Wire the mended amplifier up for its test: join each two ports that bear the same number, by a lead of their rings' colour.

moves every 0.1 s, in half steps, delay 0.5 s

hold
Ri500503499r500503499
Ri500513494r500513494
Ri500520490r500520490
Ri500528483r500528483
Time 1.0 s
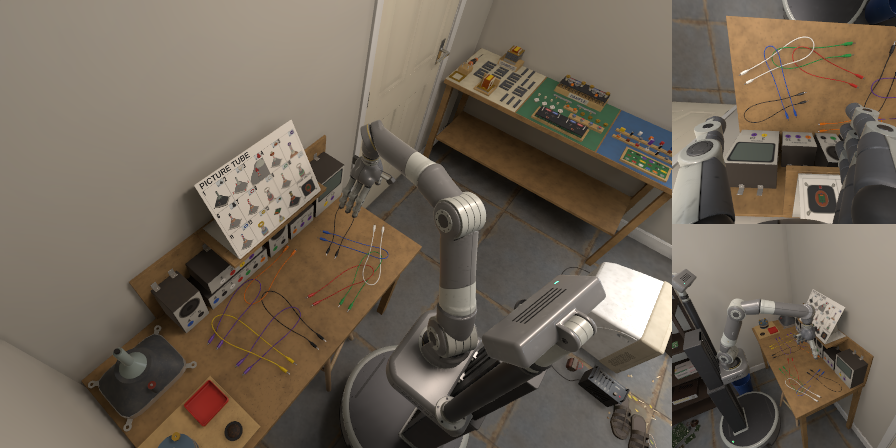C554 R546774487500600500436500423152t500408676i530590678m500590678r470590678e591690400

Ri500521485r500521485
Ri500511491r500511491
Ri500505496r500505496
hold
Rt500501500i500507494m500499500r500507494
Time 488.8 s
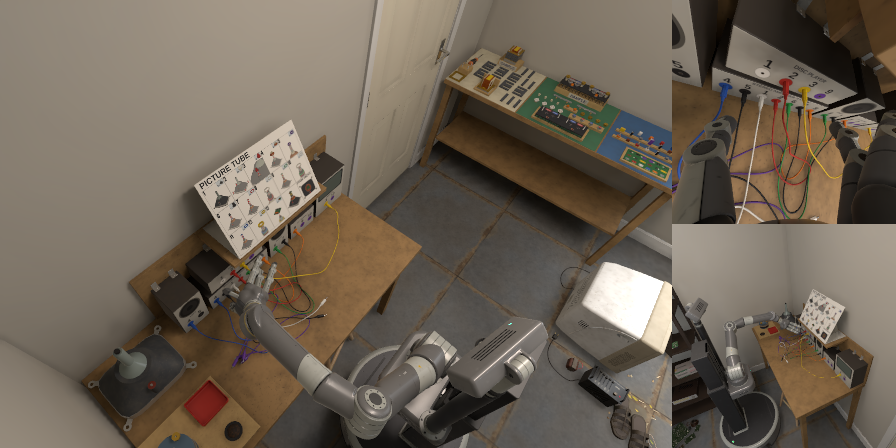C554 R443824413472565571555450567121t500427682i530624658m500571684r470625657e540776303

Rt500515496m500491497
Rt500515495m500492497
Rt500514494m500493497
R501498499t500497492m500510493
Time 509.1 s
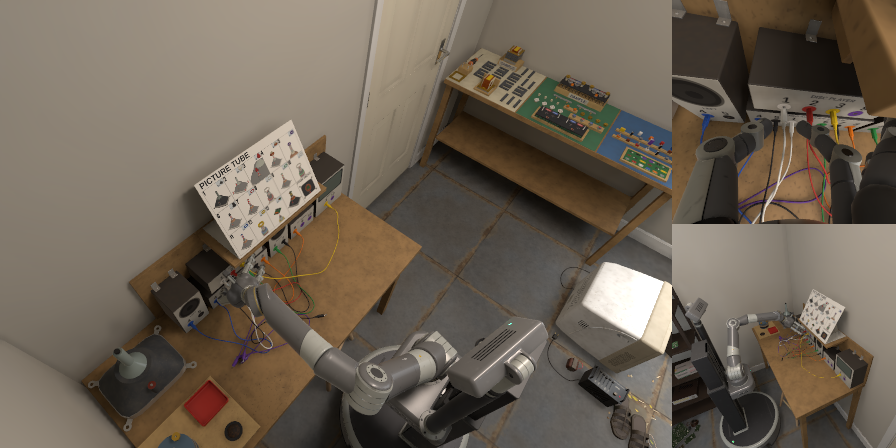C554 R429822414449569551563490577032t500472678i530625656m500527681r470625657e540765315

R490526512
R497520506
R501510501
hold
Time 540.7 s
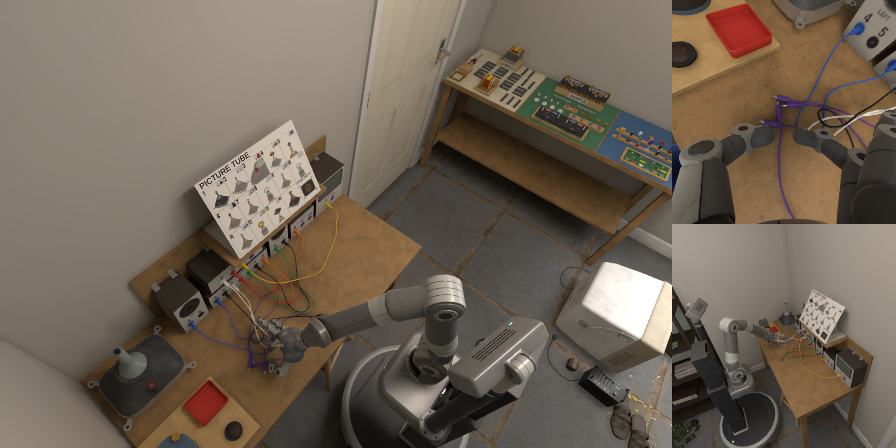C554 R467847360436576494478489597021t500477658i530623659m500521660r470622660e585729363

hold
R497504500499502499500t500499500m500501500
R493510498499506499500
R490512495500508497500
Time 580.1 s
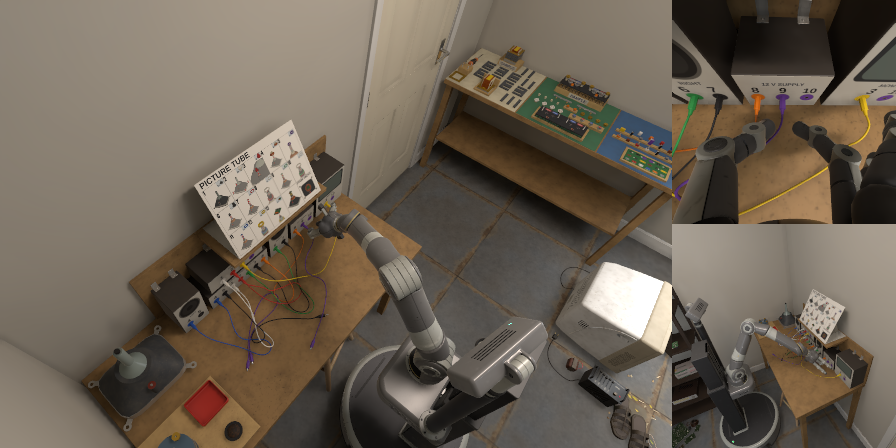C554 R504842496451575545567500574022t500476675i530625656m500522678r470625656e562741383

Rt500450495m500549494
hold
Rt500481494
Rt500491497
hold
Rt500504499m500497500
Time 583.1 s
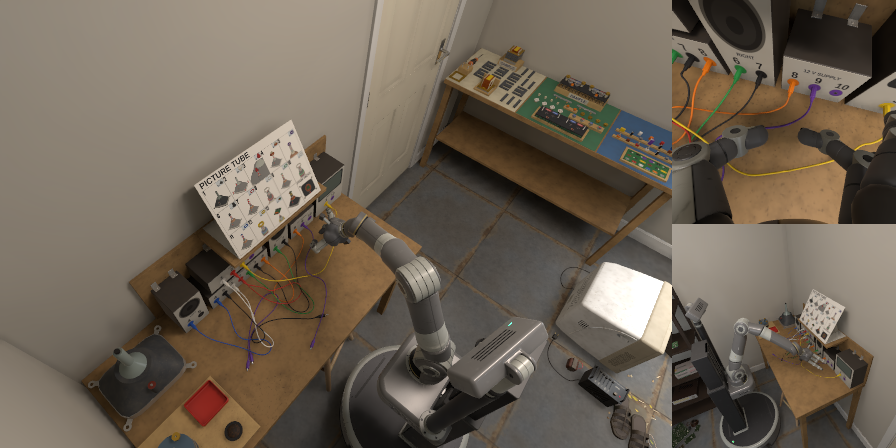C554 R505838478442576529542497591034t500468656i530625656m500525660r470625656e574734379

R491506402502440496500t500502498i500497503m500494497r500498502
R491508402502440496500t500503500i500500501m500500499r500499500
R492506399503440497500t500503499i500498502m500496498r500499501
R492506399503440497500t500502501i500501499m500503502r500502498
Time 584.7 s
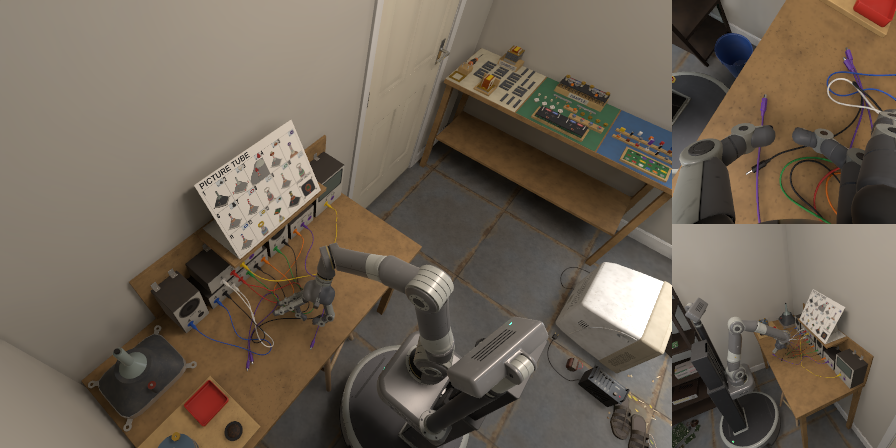C554 R500845390478585451403488523020t500477658i530622660m500521660r470622659e578732370

hold
hold
R504502499500506500500
R510506496500514500500
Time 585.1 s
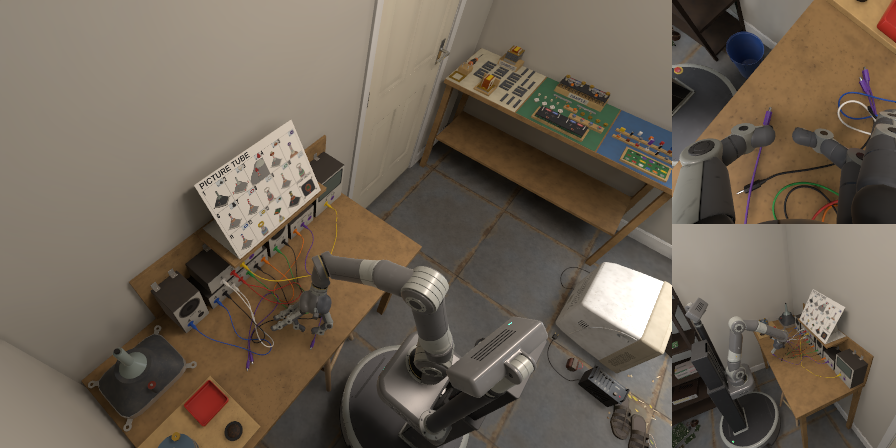C554 R499848383482585450402488514020t500477658i530622660m500521660r470622659e576732370

R520512492500526500500
R526520490500536500500
R523534484501532501500
R514546482501524501500
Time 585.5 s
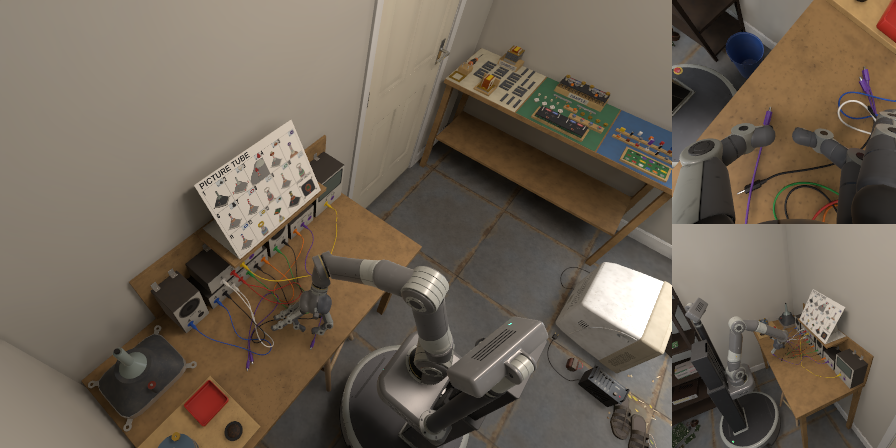C554 R500848384482585450402488514020t500477658i530622660m500521660r470622659e576732370

R503550486500514500500
R499546493
R500534497
R499522499
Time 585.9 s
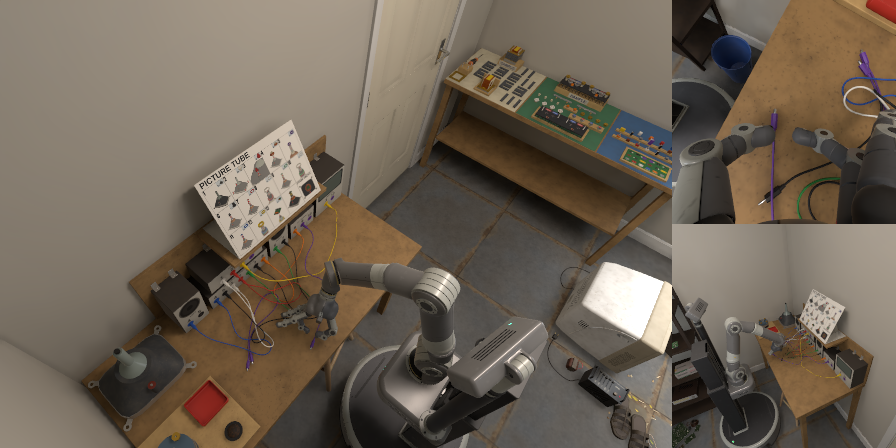C554 R503851382473585454406488532020t500477658i530622660m500521660r470622659e582730368

hold
hold
Rt500499501
hold
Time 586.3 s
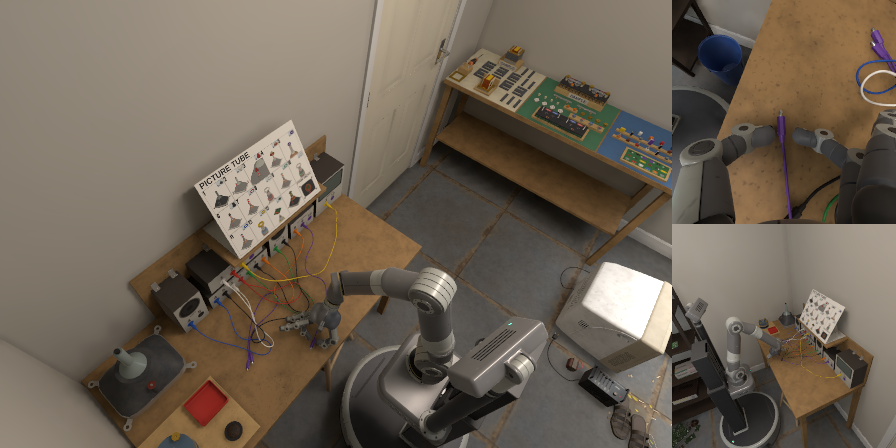C554 R504862379468585457410488543020t500477658i530622660m500521660r470622659e580731368

Rt500503501i500503497m500495500r500503497
Rt500504501
Rm500494500
R500504500t500503501m500494500r500503497
Rt500503501m500494500
Rm500494499
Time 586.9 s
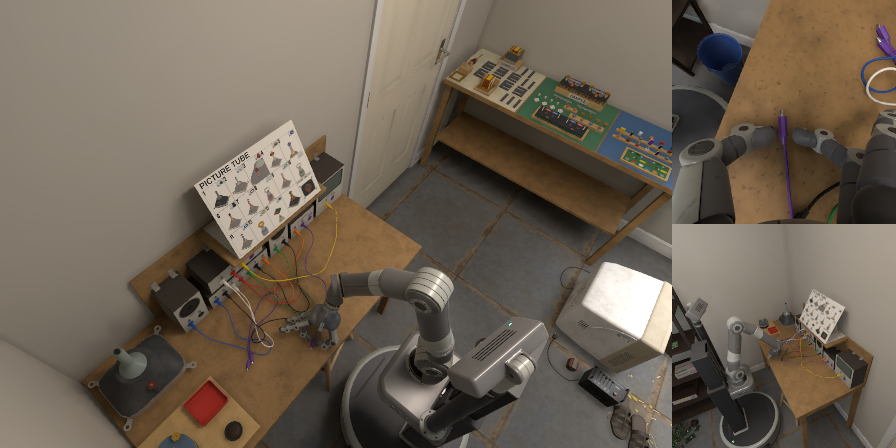C554 R505864379468585457410488543020t500478657i530622660m500521660r470622659e578731369

Rt500503501m500494500
Rt500502499i500503497m500493496r500503497
Rt500511493i500500499m500480486r500500499
Rt500519487i500497503m500470475r500496503
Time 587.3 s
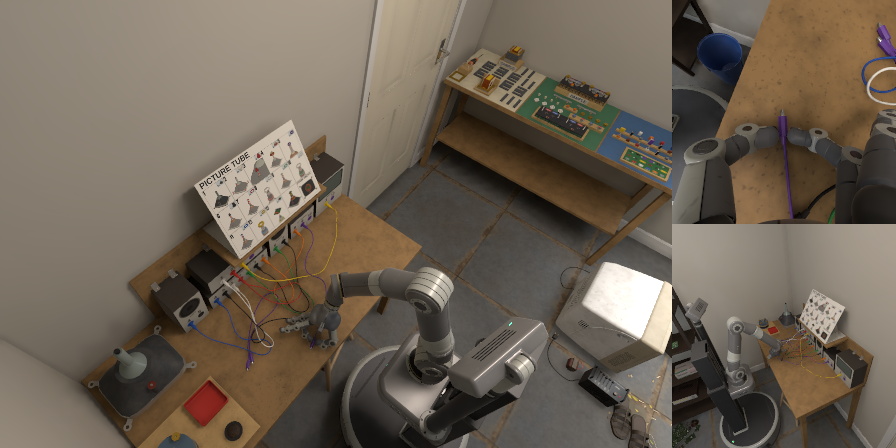C554 R505864379468585457410488543008t500482657i530621660m500513661r470621660e578731369

Rt500521485i500494504m500467472r500494505
Rt500523485i500494504m500465471r500494504
Ri500493505r500494504
Ri500492505r500494504
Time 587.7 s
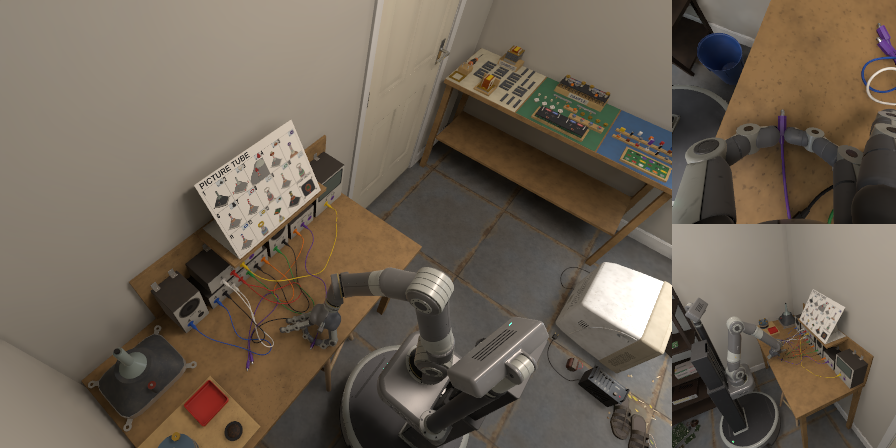C554 R505864379468585457410488543004t500483657i530620661m500510661r470620661e579731368

Ri500492505r500492505
Ri500509493r500507495
Ri500519486r500517485
Ri500519485r500518483
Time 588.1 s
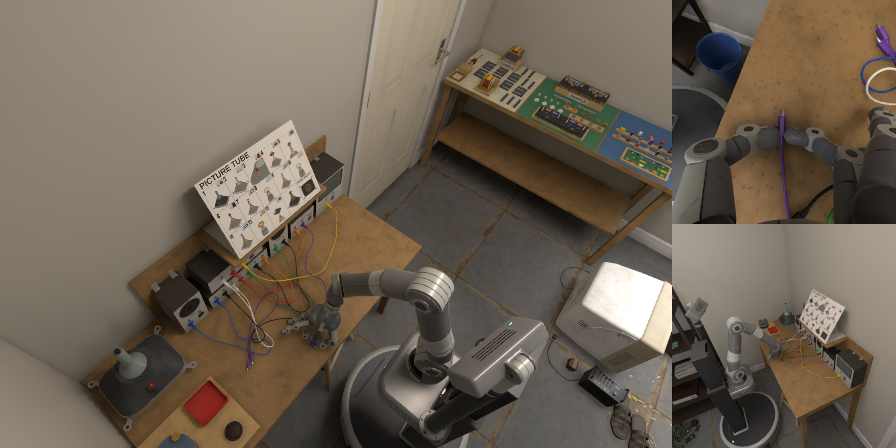C554 R505864379468585458410487543004t500483657i530613666m500510661r470615665e579731368

Ri500510491r500510490
Rr500502498
Ri500504496r500499501
Rr500499501
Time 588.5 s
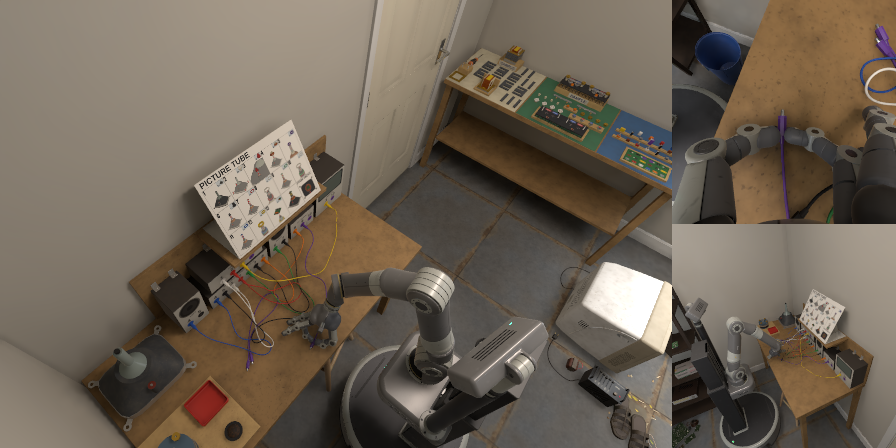C554 R505864379467585458411486543004t500483658i530611667m500511661r470617664e579731368

hold
hold
hold
R499492499
R499478501
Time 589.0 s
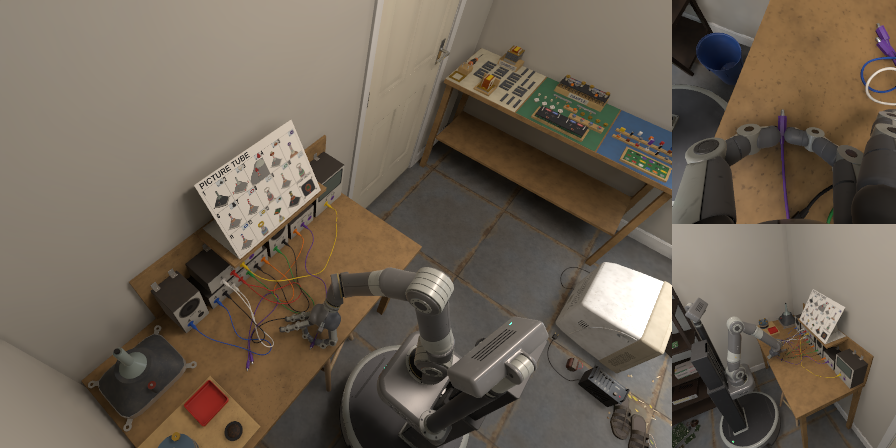C554 R505864379468585458410487543004t500483658i530622659m500511661r470625657e579731369

R493454510503508503500
R484440521504518507500
R474446537507530510500
R465462551509542513500
R462474556514548515500
R464482558516548515500
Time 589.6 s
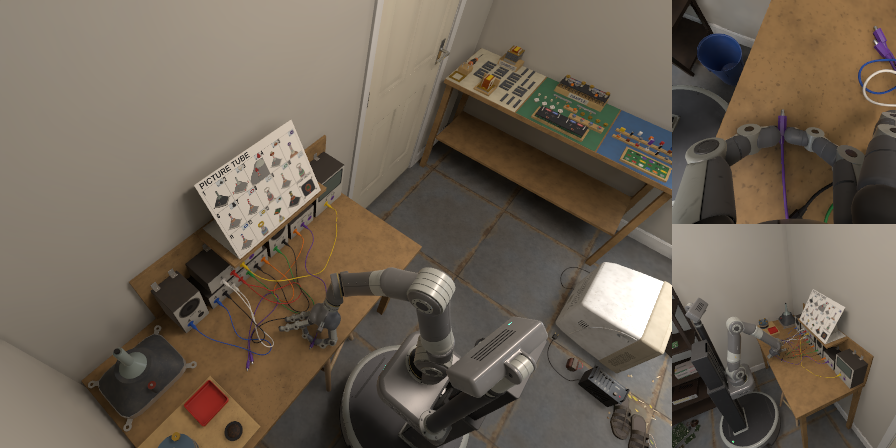C554 R504862379468585458410487543004t500483658i530623658m500511661r470624657e580731368

R465488559516548515500
R465490559518548514500
R465492557519548509500
R467494552521546508500
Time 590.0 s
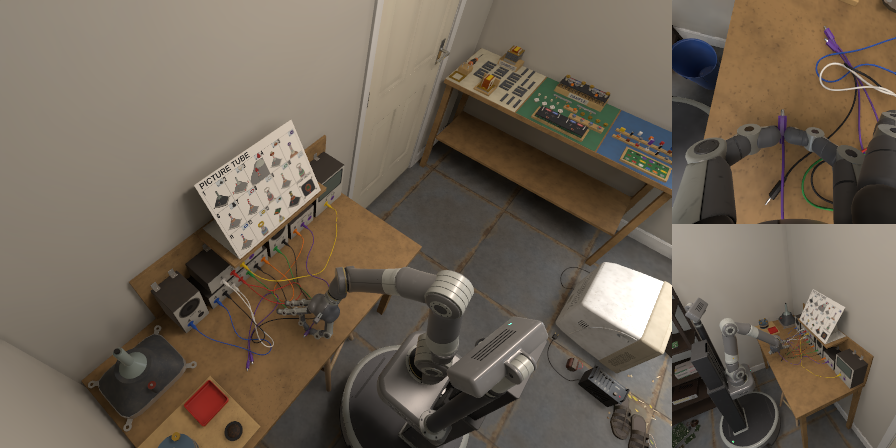C554 R500851386456584468420480557004t500483658i530623658m500511661r470624657e591728364

R477496534515530505500
R491498517507514502500
R497496508504508502500
R495498507504506502500
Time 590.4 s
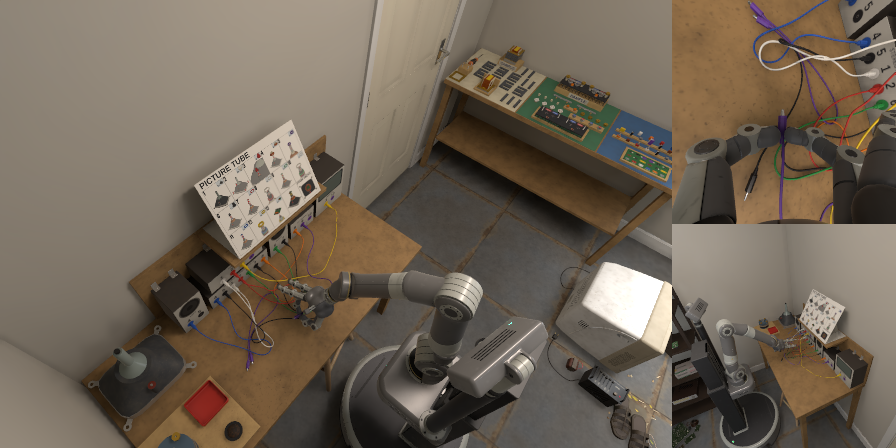C554 R491848399440580496448466578004t500483658i530624658m500511661r470624657e596727363

R494498505504506502500
R494500505503506500500
R496502504501506499500e488502490
R496504504501506499500e485502484
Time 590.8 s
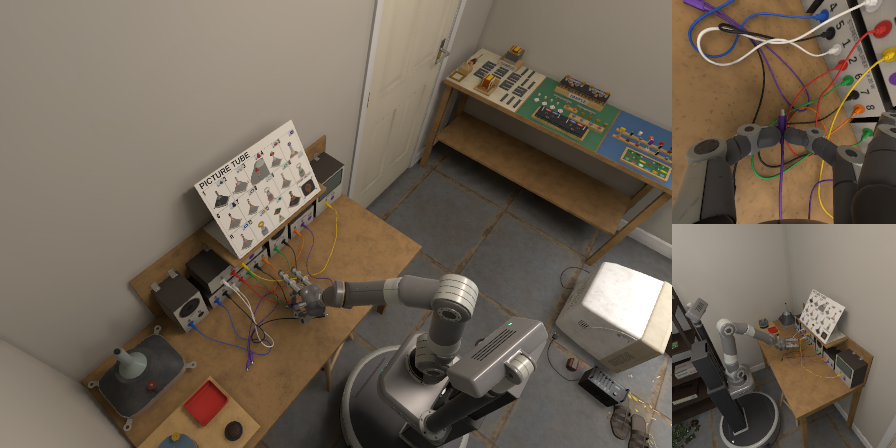C554 R485846409439576522473454585004t500483658i530624658m500511661r470624657e593728362

R495502507503506500500e482502481
R494498508506508500500e483502478
R493492510e485502475
R494494508504506502500
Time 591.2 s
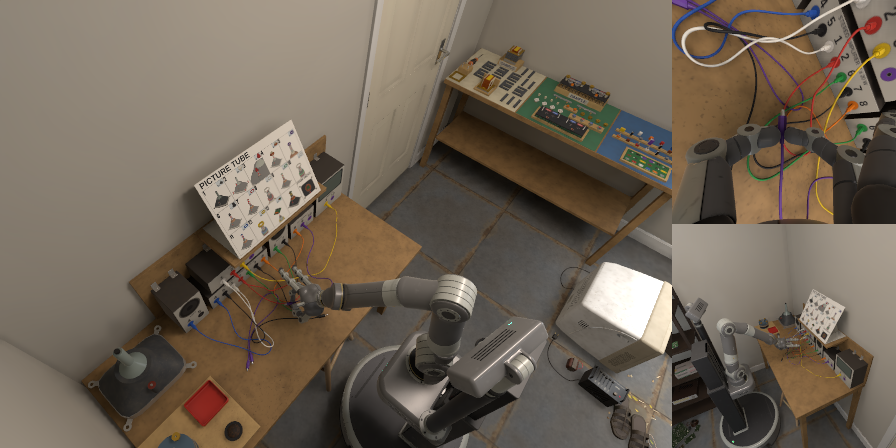C554 R484846411439575526477452585004t500483658i530624658m500511661r470624657e592728362

R494498508504508502500
R495500507503508500500
R494500505503506500500
R495498507503504500500
